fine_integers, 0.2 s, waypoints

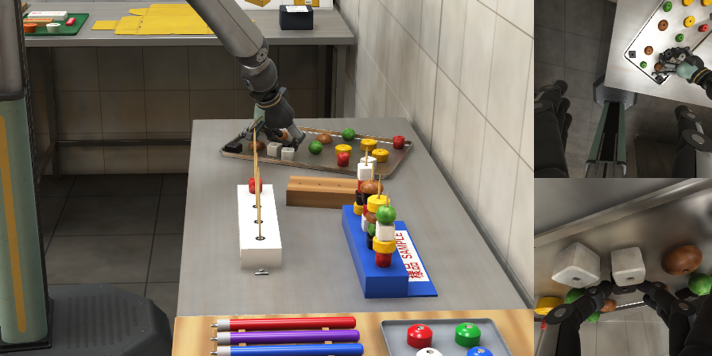R 533 -255 26, 35 42 -84, -70 71 7, 27, tips 0 -22 144, 23 106 126, 0 23 147, -23 33 146. L 483 -55 404, 0 0 -100, 0 -100 0, 126, tips 0 76 145, 23 -74 147, 0 -74 147, -23 -74 147. Base. Camera 111 -2166 717, 18 91 -37, 98 -19 0
53286,-25504,2576,-9621,24229,3754,2709,0,-2156,14437,2303,10578,12610,0,2323,14701,-2303,3260,14645,48286,-5454,40434,-31396,1,41,12610,0,7574,14486,2303,-7403,14656,0,-7403,14656,-2303,-7403,14656,0,0,0

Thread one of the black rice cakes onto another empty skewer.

53266,-25482,2608,-9621,24229,3755,1101,0,-1596,14344,2303,10585,12604,0,1623,14501,-2303,3324,14697,48283,-5445,40437,-31390,1,37,12610,0,7574,14486,2303,-7403,14656,0,-7403,14656,-2303,-7403,14656,-3,4,3
